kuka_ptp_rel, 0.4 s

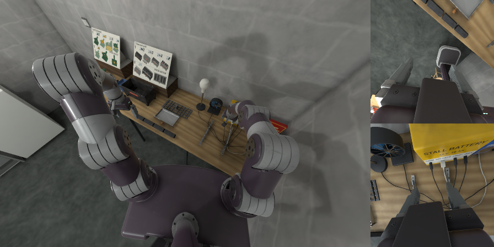R joints 5 33 66 40 -17 19 31, 580 -250 174, 36 -12 -92, -35 -94 -1, 70. L joints 30 21 8 106 0 45 -30, 391 379 373, 0 0 -100, 0 -100 0, 94. Torso joints 870. Base. Camera 12 9 933, 54 6 -84, 11 -99 0

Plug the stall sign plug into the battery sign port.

R: PTP_REL {A1 -0.16, A2 -1.60, A3 0.87, A4 0.93, A5 -0.31, A6 -0.18, A7 0.46}
L: PTP_REL {A1 0.06, A2 -0.07, A3 0.02, A4 0.09, A5 0.03, A6 -0.05, A7 -0.08}
